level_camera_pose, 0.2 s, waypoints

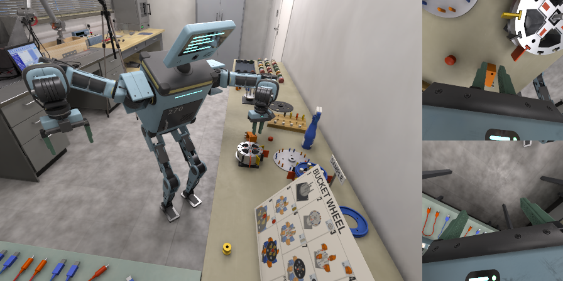R -482 469 629, 0 100 0, 77 0 64, 110. L 266 607 978, 0 100 -1, -97 0 -23, 24. Base. Camera 708, 2 57 82, 100 -3 0
R379617407500600500577500564110 L567652495500600499403500477024 B500500500

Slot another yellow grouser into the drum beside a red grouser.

L577652506500600499418500443025
